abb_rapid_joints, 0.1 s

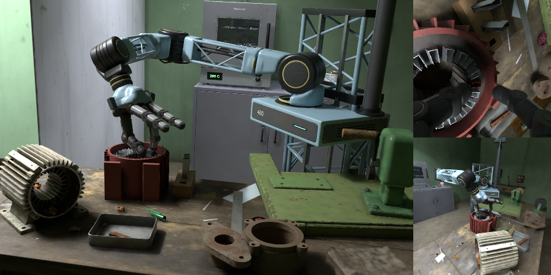R joints 58 84 91 107 -54 75 -67, 641 60 137, -20 50 -84, -31 78 54, 27, tips 0 -26 176, 30 122 159, 0 24 178, -30 125 157. Torso joints 475. Camera 1069 1130 505, -48 -83 -28, -87 49 5
MoveAbsJ [57.8,83.9,91.3,106.6,-53.8,75.4,-67.2], vmax, fine, tool0;
g_MoveTo 27.0;
Set_thumb [0.0,-26.1,175.5];
Set_index [30.3,122.2,159.3];
Set_middle [0.0,24.2,177.9];
Set_ring [-30.3,124.6,157.0];
Set_torso [475.2];

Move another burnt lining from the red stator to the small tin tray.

MoveAbsJ [57.7,84.0,91.1,106.6,-54.0,75.3,-67.1], vmax, fine, tool0;
g_MoveTo 26.7;
Set_thumb [0.0,-26.4,175.1];
Set_index [30.3,125.6,155.9];
Set_middle [0.0,23.6,177.9];
Set_ring [-30.3,124.8,157.4];
